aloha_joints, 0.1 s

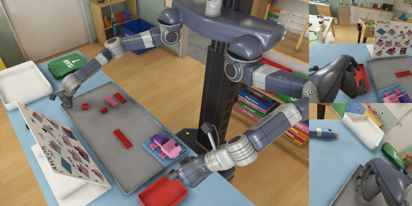R joints 35 75 -87 45 40 -83 95, 633 -429 795, 0 0 -100, 18 -98 0, 0, tips 18 35 107, 19 54 108, 7 44 66, -10 41 59, -21 40 54. L joints 80 98 -102 88 140 -42 4, 513 303 950, -4 -68 -73, -99 -5 10, 15, tips 17 -26 107, 17 -67 108, 6 -44 74, -10 -40 66, -22 -39 59. Torso joints 499. Base. Camera 831 625 1649, -45 -60 -67, -78 63 -4
[1.388, 1.713, -1.779, 1.540, 2.446, -0.733, 0.071, 0.15, 0.017, -0.026, 0.107, 0.017, -0.067, 0.108, 0.006, -0.044, 0.074, -0.010, -0.040, 0.066, -0.022, -0.039, 0.059, 0.614, 1.316, -1.523, 0.787, 0.702, -1.456, 1.662, 0.00, 0.018, 0.035, 0.107, 0.019, 0.054, 0.108, 0.007, 0.044, 0.066, -0.010, 0.041, 0.059, -0.021, 0.040, 0.054, 0.499, 0.000, 0.000, 0.000]

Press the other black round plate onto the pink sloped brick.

[1.389, 1.714, -1.778, 1.541, 2.447, -0.733, 0.071, 0.16, 0.017, -0.025, 0.107, 0.017, -0.068, 0.108, 0.006, -0.044, 0.074, -0.010, -0.040, 0.065, -0.021, -0.039, 0.059, 0.662, 1.346, -1.554, 0.955, 0.727, -1.504, 1.675, 0.00, 0.018, 0.039, 0.104, 0.020, 0.051, 0.106, 0.007, 0.044, 0.066, -0.010, 0.041, 0.059, -0.021, 0.039, 0.054, 0.499, 0.000, 0.000, 0.000]
